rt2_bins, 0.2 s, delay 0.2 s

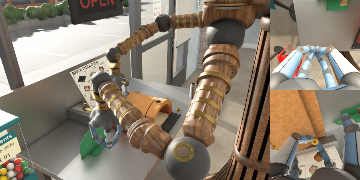R 659 113 178, -1 -1 -100, 90 43 -1, 21, tips 0 -21 178, 117 0 177, 0 20 177, -127 0 172. L 451 479 199, 0 0 -100, 71 -71 0, 5, tips 0 12 179, 13 0 180, 0 -12 179, -14 0 180. Base. Camera -26 1026 787, 47 -77 -43, -86 -51 -4

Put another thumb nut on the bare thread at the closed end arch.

0 129 131 122 128 128 128 247 128 128 128 128 128 128 128 128 128 128 128 128 128 128 128 128 128 128 250 128 128 128 128 128 128 128 128 128 128 128 128 128 128 128
